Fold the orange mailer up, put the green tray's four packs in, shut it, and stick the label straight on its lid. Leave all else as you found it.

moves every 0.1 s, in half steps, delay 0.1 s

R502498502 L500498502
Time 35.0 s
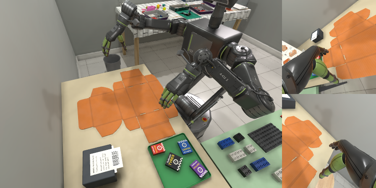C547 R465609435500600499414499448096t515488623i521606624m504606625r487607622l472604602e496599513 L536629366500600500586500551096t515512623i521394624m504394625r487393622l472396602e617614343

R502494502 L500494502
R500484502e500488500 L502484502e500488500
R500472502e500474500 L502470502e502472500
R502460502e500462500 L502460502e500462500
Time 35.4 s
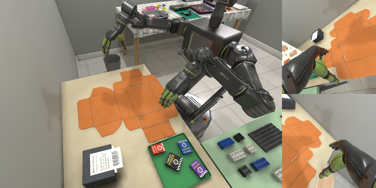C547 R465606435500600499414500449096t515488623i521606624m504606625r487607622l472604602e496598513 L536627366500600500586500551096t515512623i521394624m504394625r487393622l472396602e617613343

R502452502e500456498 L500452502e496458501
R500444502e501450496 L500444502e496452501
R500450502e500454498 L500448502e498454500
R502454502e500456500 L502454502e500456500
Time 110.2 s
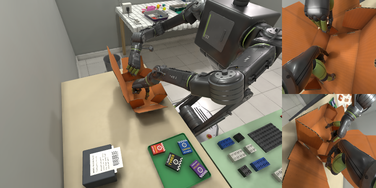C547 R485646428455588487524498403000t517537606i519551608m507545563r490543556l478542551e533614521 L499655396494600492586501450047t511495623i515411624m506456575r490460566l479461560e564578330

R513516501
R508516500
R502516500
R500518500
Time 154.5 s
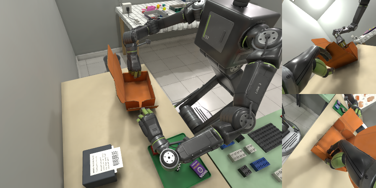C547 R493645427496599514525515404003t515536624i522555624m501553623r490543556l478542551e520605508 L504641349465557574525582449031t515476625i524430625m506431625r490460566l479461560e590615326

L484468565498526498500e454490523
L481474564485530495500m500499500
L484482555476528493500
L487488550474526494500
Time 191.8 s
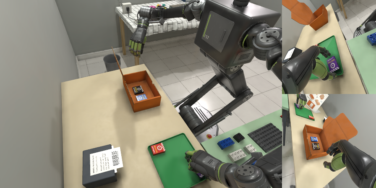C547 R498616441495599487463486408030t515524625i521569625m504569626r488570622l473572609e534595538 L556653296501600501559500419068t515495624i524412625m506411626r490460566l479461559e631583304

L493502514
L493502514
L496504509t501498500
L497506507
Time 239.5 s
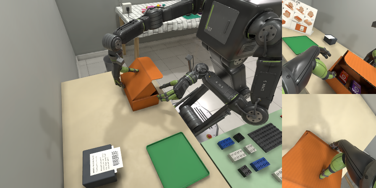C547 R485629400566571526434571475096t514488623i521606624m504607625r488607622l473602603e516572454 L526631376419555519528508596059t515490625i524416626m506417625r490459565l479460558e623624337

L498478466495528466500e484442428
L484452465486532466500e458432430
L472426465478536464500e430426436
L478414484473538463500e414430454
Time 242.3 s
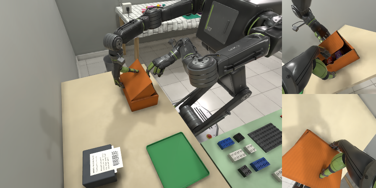C547 R485630400564573525432568474096t515488623i521607624m504608625r488607622l472603603e515573457 L519633412471595488589532533058t515490625i523416626m506418625r490459566l478461559e554580351

R516504507492500518500 L511528504494498512500
R515506505490500519500i500498501m500498500 L509522502494500512500
R515508505491500523500 L507514503496500511500
R515508505491500523500 L511502504498500509500
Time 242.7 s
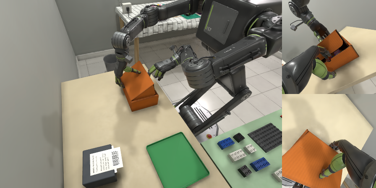C547 R486631401553582521423557470096t515487623i521606624m504607625r488607622l472603603e512574468 L520639412463591484585541532058t515490625i524416626m506417625r490459566l478461559e554585355

R513508505492498518500 L525488509m501496500
R511508504493498516500m500499501 L535472502502504498500m501495500e498488492
R513510503492500518500 L542460486504516489500e505466458
R511512504491500525500i500501500m500501500 L538462477503520487500m500501500e510458442
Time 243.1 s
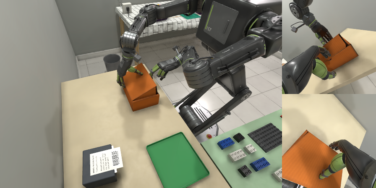C547 R488633401539591516415542467096t515486622i521605624m504605625r488607622l472603603e511576477 L526636413460590485585543530060t515490625i524416626m507414625r490459566l478461559e554583353

R513514505490500529500t500503501 L521478485502512491500m499503500
R512514506488500529500
R512514506488500527500t500504501
R509514504489500525500
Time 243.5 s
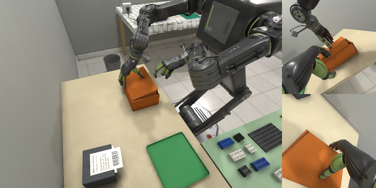C547 R489635402522597509410524465096t515486623i521606624m504606625r488607622l472603603e511577483 L530633410464593490590537524059t515490625i524416626m506416625r490459566l478461559e555580349

R507512503491500523500
R507512503494500520500
R504510501495500515500
R504508501496500511500
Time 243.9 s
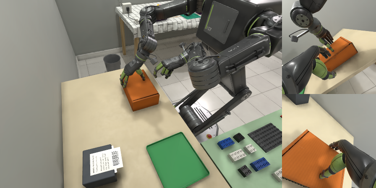C547 R490638402506600503407507464096t515487623i521606624m504607625r488607622l472603603e511580487 L529633410464593489590537524059t515490625i524416626m506416625r490459566l478461559e555580349

R502506502497500507500t500504501
L502498500
R502504500t501504501i500499500
hold
Rt501505501
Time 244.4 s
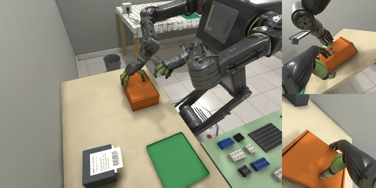C547 R490638402502600501407502464096t515487622i521606624m504607625r488607622l472603603e512581488 L529633410464593489590537524059t515490625i524416626m506416625r490459566l478461559e555580349

Ri501499500
Rt501506501
hold
Rt501504500
hold
Rt501504501
hold
Ri500499500
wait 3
Rt502505501
hold
hold
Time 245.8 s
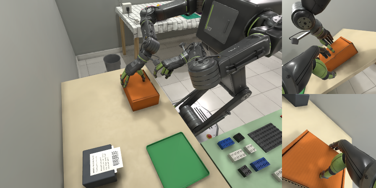C547 R490638402502600501407502464096t515489622i521606624m504607625r488607622l472603603e512581488 L529633410464593489590537524059t515490625i524416626m506416625r490459566l478461559e555580349

hold
hold
Ri501500499
hold
Ri501501499
hold
Ri500502498
hold
hold
Ri501503498
hold
hold
hold
Ri500503498
hold
Rm500499500
hold
Ri500504498m500499501
hold
hold
Ri501504498m500498500
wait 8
Ri500504498
hold
Ri500502499m499498500
Ri500499500
Ri500498501
Rm500498500
hold
hold
hold
hold
Ri500498501
hold
Rm501499501
hold
Ri500497501
hold
Rm500498500
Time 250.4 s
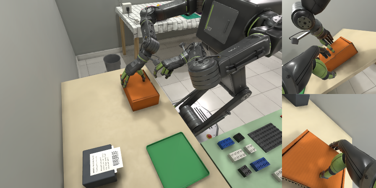C547 R490638402502600501407502464096t515489622i521606624m504607626r488607622l472603603e512581488 L529633410464593489590537524059t515490625i524416626m506416625r490459566l478461559e555580349

hold
hold
hold
hold
Ri499497501
hold
Rm499499500
Ri500496501
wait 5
Rm500498500
hold
Ri500496501m501499500
Ri500495501
Ri500494502
Ri500491503
Ri500490503
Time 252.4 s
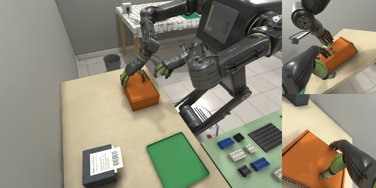C547 R490638402502600501407503464096t515489622i521606624m504606625r488607622l472603603e512581488 L529633410464593489590537524059t515490625i524416626m506416625r490459566l478461559e555580349

hold
Ri499489502
R502496502t500517504i499492503m500491500r500492500l500493504 L507496484501500504500t500492500i500508500m500508500
R502470502t500521503i500498501m500488500r500488500l500490505e494482501 L521490440497500513500t500489500i500512500m500512500e522484450
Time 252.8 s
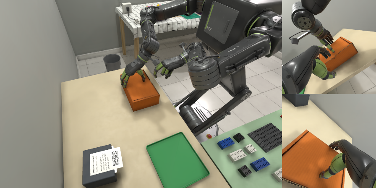C547 R490638402502600501407502464096t516488622i521602625m504606625r488607622l472603603e512581488 L529633410464593489590537524059t515490625i524416626m506416625r490459566l478461559e555580349

R500442500t499518502m499488500r500489500l500490505e492468500 L525484394494500520500t500489500i500512500m500512500e540464415
R500428498t499509499i500502499m499488500r500489500l500489503e492464500 L505482368495500524500t500497500m500505500e576464381
R498434502500496502500t499506499m500488500r500488500l500489501e494468508 L485484360495500524500t500497500m500503500e624488359
R493462516500480500500t500508499m500488500r500489500l500487500e497478531 L491490367493500524500t500499500i499502500e655512369
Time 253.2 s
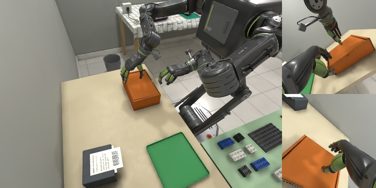C547 R490629402501600501407501464072t515508625i521600626m504591625r488593622l472590609e510576488 L531630391453587487584549523035t515480625i524429626m506429625r490459566l478461559e564575332

R487486532502468500500t500510500i500501500m500488500r500488500l500489500 L505492376493502524500t500491498i499505499m500505499r500500499l501500499e671516396
R482496541502462500500t500510500m500488500r500488500l500495500 L509496385493502524500t500497500i500500499m500501500r500500501l501500500e665508424
R482496541500460498500t500499500i500497500m501500500r499500500l500505501 L498498390493500524500i500498500m500499500e635494451
R484500540500462498500t501511498i500487501m500498499r500505500l500509500 L474504391493500524500l500500501e588486474
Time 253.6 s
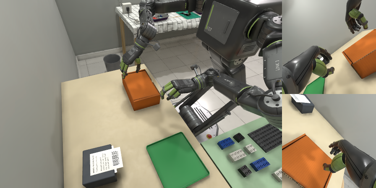C547 R487624407501600502416502446054t515519624i521602625m504575625r488577622l473575609e511572497 L530628363438577484575564520026t515474624i523433625m506432625r490459565l479461559e598577309

R482498541500462500500t500502500i500494500m500496500r500495500l500497500 L451508390493500524500t500501500e550486487
R482498539500462500500i500490499m500495500r500495500l500491499 L435510394493500524500e513490495
R482498539500462500500t500499501i500491499m500497500r500494500 L428512399493500524500e488502503
R484498538500462500500i500489499m500499500r500496500 L425514402494502526500e471514509
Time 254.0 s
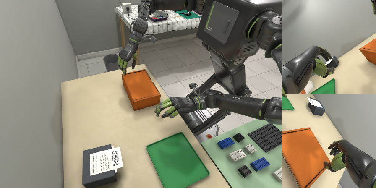C547 R483624417501600503438503422042t515522624i521589625m504571625r487574622l472574609e513569511 L518630337424562480560578516031t515476624i523430625m506430625r490459566l479461560e610574305

R484496540500462500500i500487500 L425516404495500524500e460522513
R484496540502462498500t500501500i500487500 L424518406496500519500e449526518
R484496538502460500500t500504499i500499500m500499500 L421522411497500515500e440534526
R484498538500460500500t501518495i500495499m500495498 L420534416498500509500e440548534
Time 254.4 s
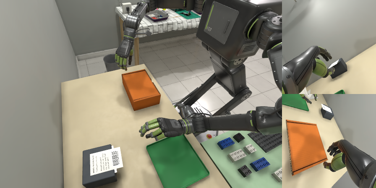C547 R480624424501600504459504409034t515523624i521575625m504570625r487570622l472573609e515568516 L503633318416550479549586512031t515476624i523430625m506430625r490459566l479461560e603578307

R484498538500462500500t500499500i500499500m500501500 L429538432
R484498540502462500500t500505499i500493500m500499500 L462524466
R486498538502460500500t499491502i500498501m500502501 L488502494
R486498538500460500500
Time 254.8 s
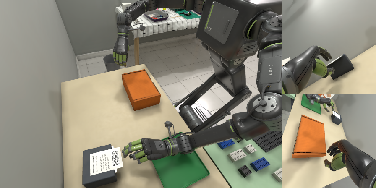C547 R476624432500600504487504401025t515530623i521571625m504569625r487570622l472573609e516569518 L489640303414547479546588511031t515476624i523430625m506430625r490459566l479461560e593586314

R489498533500466500500
R494498520500480500500
L500498502
hold
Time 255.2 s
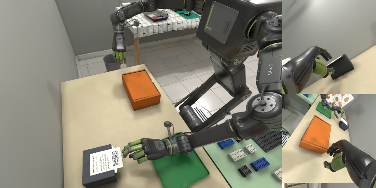C547 R474623438499600504510504401030t514525624i521570626m504569625r487570622l472573609e516571518 L489640304414547478545588512031t515476624i523430625m506430625r490459566l479461560e593586314

hold
L485498497t500495500i500505500m500505500
L470498492
R500498502 L461498492t500495500i500505500m500505500
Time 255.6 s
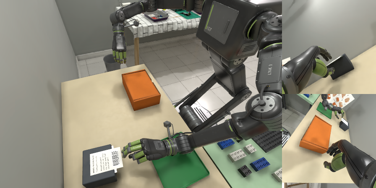C547 R474623438499600504511504401030t514525624i521570626m504569625r487570622l472573609e516571518 L487640303414547478545588512029t515475624i523431626m506431625r490459566l479461560e592586314

L465496491t500495500i500505500m500505500
L479496497t500496500i500505500m500505500
Lt500496500i500506500m500505500
Lt500496500i500506500m500505500
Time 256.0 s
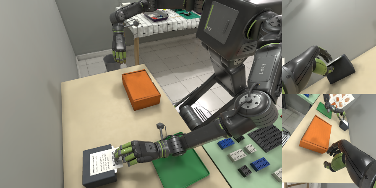C547 R474623438499600504511504401030t514525624i521570626m504569625r487570622l472573609e516571518 L480640302414547479545588511014t515468624i523439626m506439625r490459566l479461560e587588318

Lt500496500i500506500m500505500
Lt500495500i500506500m500505500
Lt500495500i500506500m500505500
Lt500495500i500501500m500505500
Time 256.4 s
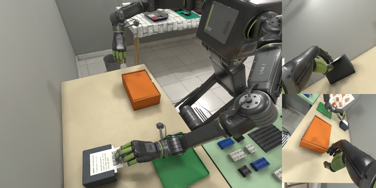C547 R474623438499600504511504401030t514525624i521570626m504569625r487570622l472573609e516571518 L480640302414547478545588512003t515463625i524445626m506445626r490459566l479461560e587588318

Lt500499500i500504499m500501500
Lt500492497i499506498m500503498r500500499l500500499
L502496502t501486494i498509496m500506496r500500497l500500497
L511482504t502482493i497511496m499508496l501500497
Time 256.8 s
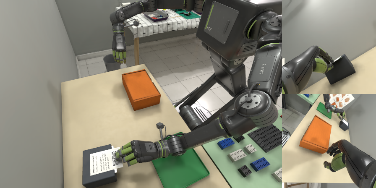C547 R474623438499600504511504401030t514525624i521570626m504569625r487570622l472573609e516571518 L480640302414547478545588512000t515461624i524447626m506446626r490459566l479461559e587588318

L522466505t502485494m499508496r500500497
L535448509i497511496r500500497l501499497
L538432512m500507496r500500497
L532424532r500500497l500500498e540450468
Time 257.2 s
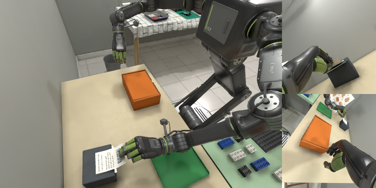C547 R474623438499600504511504401030t514525624i521570626m504569625r487570622l472573609e516571518 L486630303415547478546588512000t515459623i524449626m506448625r490459561l479460555e595581311

L528422553500498502500r500500497l500500498
L529436575
L533456593500498500500r500499497l500499498
L537472600e504498499
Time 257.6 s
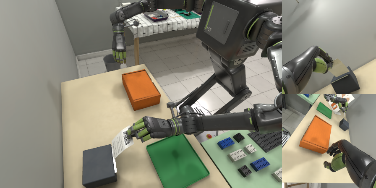C547 R474623438499600504511504401030t514525624i521570626m504569625r487570622l472573609e516571518 L492618315415547477545588513000t515459623i524449626m506448625r490460559l479460553e602574307

L537482602500498500500e491504504
L538486604r499499499l500499499e481510508
L536492605500498500500e474520512
L536494605e465526518
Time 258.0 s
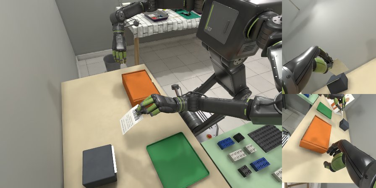C547 R474623438499600504511504401030t514525624i521570626m504569625r487570622l472573609e516571517 L500614337415547476545588513000t515459623i524449626m506448625r490458557l478459551e601575307

L534494605500498502500e456532524
L532496608500498502500e448538532
L528498608500498500500e442544542
L522498608500498500500e436546551
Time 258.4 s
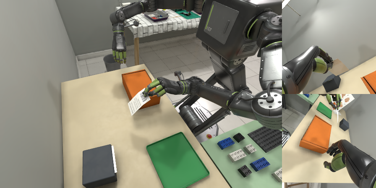C547 R474623438499600504511504401030t514525624i521570626m504569625r487570622l472573609e516571517 L508614363416547474545588514000t515459623i524449626m506448625r490458556l478459551e590584315

L516500609500498500500e430550565
L512502610500498500500e440562573
L506502609500498500500e461580581
L500502609500496500500e479594591
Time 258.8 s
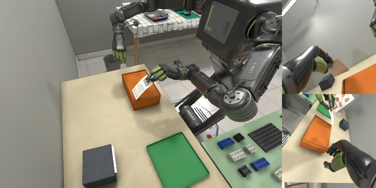C547 R474624438499600504511504401030t514525624i521570626m504569625r487570622l472573609e516571517 L510614386416547473545588515000t515459623i524449626m506448625r490458556l478459551e578597330

L493504608e492594600
L485506606500498502500e499586605
L481506597e503572604
L487504560e504542565
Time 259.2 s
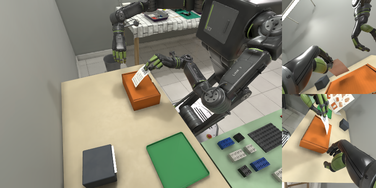C547 R474624439499600504511504401030t514525624i521570626m504569625r487570622l472573609e516571517 L507616409417547471544588516000t515459623i524449626m506448625r490458556l478459551e577616352

hold
L502498498
hold
hold
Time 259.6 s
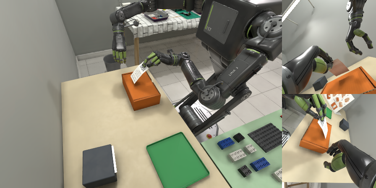C547 R474623438499600504511504401030t514525624i521570626m504569625r487570622l472573609e516571517 L506616412417547471544588516000t515459623i524449626m506448625r490458556l478459551e577618355

hold
L488512490504498501500
L473524481509496504500
L480526484
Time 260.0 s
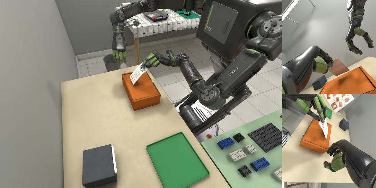C547 R474623439499600504511504401030t514525624i521570626m504569625r487570622l472573609e516571517 L503619410416547471543588519000t515459623i524449626m506448625r490458556l478459551e578618355

R505498493 L496522493
R518500463 L511520502
R533502429 L517520504
R540506413 L519522504
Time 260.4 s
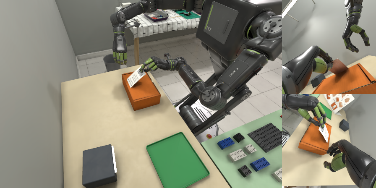C547 R477624431499600504511504401030t514524624i521570626m504569625r487570622l472573609e515572514 L504624410416547471542588520000t515459623i524449626m506448625r490458556l478459551e580620355

R540508411e481498445 L517522504
R542514413 L515522505
R541518417 L513522503
R541534425500502500500 L511522502e503504503
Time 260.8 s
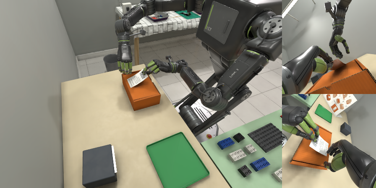C547 R484627415499600505511505401030t514524624i521570626m504569625r487570622l472573609e512572505 L506628411416547471542588520000t515459623i524449626m506448625r490458556l478459551e581621356

R535542437 L509518502
R524540462 L506510501
R510530488
R502524500
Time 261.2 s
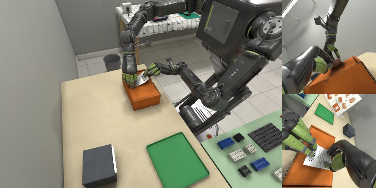C547 R489636404499600505510505401030t514524624i521570625m504569625r487570622l472573609e511577495 L507632411416547471542588520000t515459623i524449626m506448625r490458556l478459551e582622357

R502524502
R501524504
Rm500503501
Ri500504501
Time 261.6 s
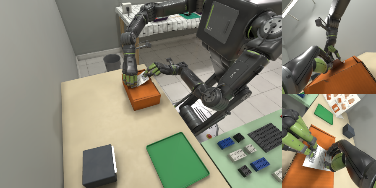C547 R490636403499600502510502400027t514524624i521567624m504567624r487570622l472573609e511578495 L508632411416547471542588520000t515459623i524449626m506448625r490458556l478459551e582622357

Ri500505501m500504502 L500498502
R502524508i500506502m500505502 Lt502490496i498507497m499505497r500499499
R502528508 L500496500t501496499i499502499m500502499r500499500
R502534508i500507503m499506503 L498494498t500501500i500499500m500499500r500501500
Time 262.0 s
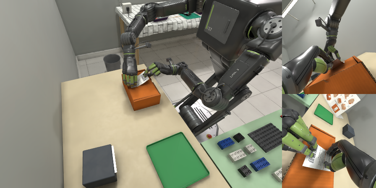C547 R490636403499600502510502400028t514524624i521566624m504567624r487570622l472573609e511578495 L507632411416547471542588520000t515460624i524449626m506448625r490457556l478459551e582622357

Rt501499500i500508502m499507503 L498494498t500503500i500497500m500497500r500501500
Ri500509502 L498496498t500505500i500495500m500495500
Rt501499501i500510502m500508503 Lt500511500i500488500m500490500r500500503l500500503
Ri501511502 L498498498t501512500r500501504l500501503
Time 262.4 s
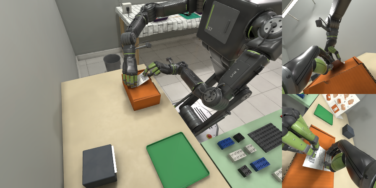C547 R490636403499600501510501400028t515524624i521566624m504568624r487570622l472573609e512579495 L507631411416546471542588520005t514464624i524445626m506444625r490458556l478459551e582622357

Lt501511500m500494501r500501507l501502506
Ri500511502m499508503 Lt501507500
Ri500512502m499508503 Lr500500504l500500503
Rm499509503 Lt502501500r500500502l500500502
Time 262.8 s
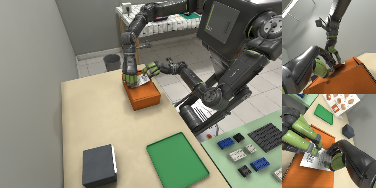C547 R490636403499600502510502400028t515525625i521567625m504568624r487570622l472573609e512578495 L507631411416546471542588520026t514477624i524436626m506436626r490460564l479461558e582622357

Ri500513503m499509504 L497500497504500489500t502499501r500500502
L493498495511500469500t502497501
Rt501497500i500514503m499509504 L490496494518498453500l500500501e493492495
Rt500499499 L491498496519498449500t501496500e487490499
